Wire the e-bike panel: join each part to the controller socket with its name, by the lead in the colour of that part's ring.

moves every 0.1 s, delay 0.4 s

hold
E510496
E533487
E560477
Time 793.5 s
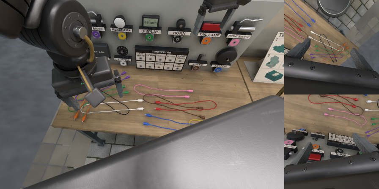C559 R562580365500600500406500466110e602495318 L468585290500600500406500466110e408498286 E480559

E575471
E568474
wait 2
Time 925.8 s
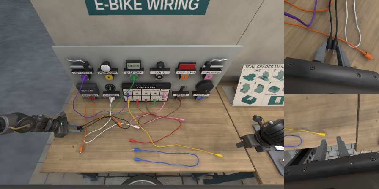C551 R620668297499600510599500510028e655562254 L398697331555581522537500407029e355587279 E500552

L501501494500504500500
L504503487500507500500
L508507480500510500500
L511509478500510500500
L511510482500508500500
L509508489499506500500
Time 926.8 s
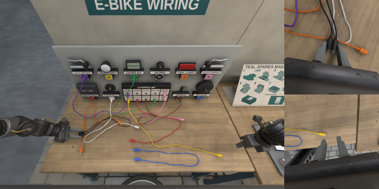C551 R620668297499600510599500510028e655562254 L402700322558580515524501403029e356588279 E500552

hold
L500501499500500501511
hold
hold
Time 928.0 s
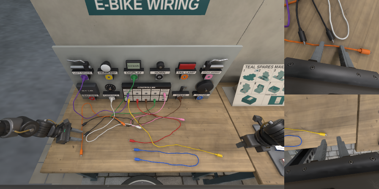C551 R620668297499600510599500510028e655562254 L404701321557581513521500402040e357589280 E500552

L486481497
L489484497
L493491498
L497496499
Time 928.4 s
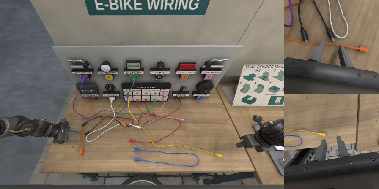C551 R620668297499600510599500510028e655562254 L401698320557581513521500402040e355586278 E500552

L500499500
hold
hold
L505496500500501501488
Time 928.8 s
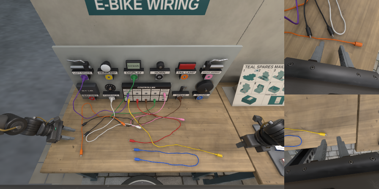C551 R620668297499600510599500510028e655562255 L397691319557581513521500402040e351580275 E500552

L514491500500502503500
L531487499499506507500
L547486497498510511500
L560485498499513514500e520490538
L565485499500515514500
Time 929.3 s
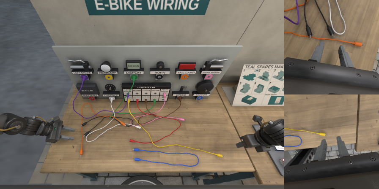C551 R620668297499600510599500510028e655562255 L397691319557581512521500402040e351580275 E500552

L566485503500516512500
L567486507500517508500
L566489516500519502500
L564493524499521497500e556501546
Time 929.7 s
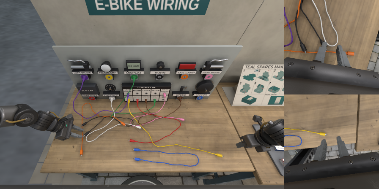C551 R620668297499600510599500510028e655562255 L414685319547588505509501400028e355576284 E500552

L553500533497520492500e553504537
L540507538495519488500e549510528
L524514538495516487500e544516520
L512517535495513489500
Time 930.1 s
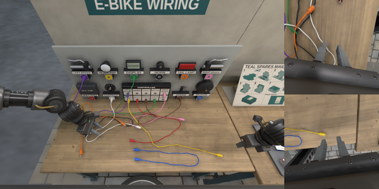C551 R620668297499600510599500510028e655562254 L441680322536593496485501401028e372575304 E500552

L505519528496510492500
L503519521498507494500
L502517512499504496500
L502512506500502498500
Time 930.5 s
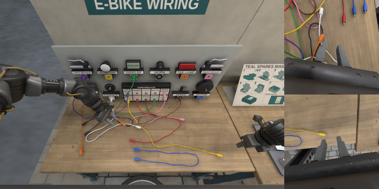C551 R620668297499600510599500510028e655562254 L458682336546587480459500409028e392578317 E500552

L501507502500501500500
hold
hold
hold
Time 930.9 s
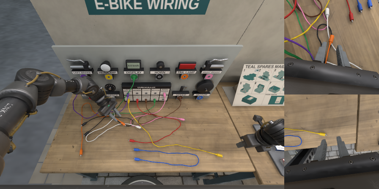C551 R620668297499600510599500510028e655562254 L460689345551581470449500414028e407586320 E500552

hold
L502501497501499502500
L505504495502498504500
L508506493503498505500
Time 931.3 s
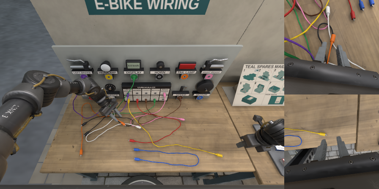C551 R620668297499600510599500510028e655562254 L461691345550581470448500414028e410588320 E500552

L509508492503498505500
L509510493503498504500
L509512494
L507511496
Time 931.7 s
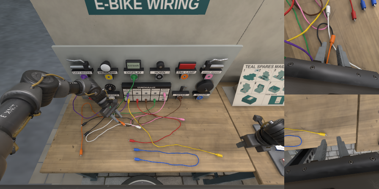C551 R620668297499600510599500510028e655562254 L462692344548583472450500413028e409588320 E500552

L505509497
L502506499
L501503499
L501501499
